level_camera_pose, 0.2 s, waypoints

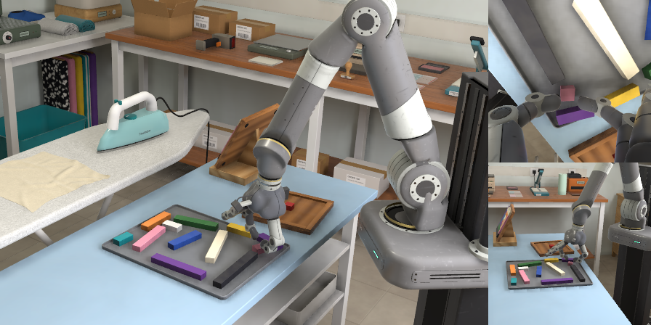R 81 885 1577, -7 99 12, -53 -14 84, 25, tips 0 -25 158, 30 123 159, 0 22 160, -30 123 159. Base. Camera 1698, 2 39 92, 100 -5 0
R520721644493599512447486584025t500500500i500500500m500500500r500500500 B500500500

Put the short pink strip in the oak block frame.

R520724644492599512447486584024i500503498r500503498
